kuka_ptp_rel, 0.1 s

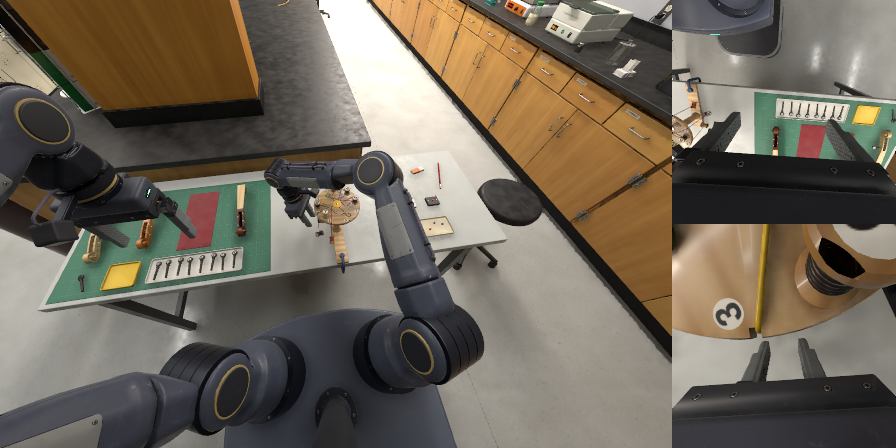R joints -12 77 33 60 -60 88 -12, 524 8 51, -13 -31 -94, -92 38 0, 36. L joints -17 -12 -7 102 -21 93 10, 302 282 376, 0 0 -100, 0 100 0, 110. Torso joints 530. Camera 42 -10 731, 54 -9 -83, -16 -99 0

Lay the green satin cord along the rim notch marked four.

; hold
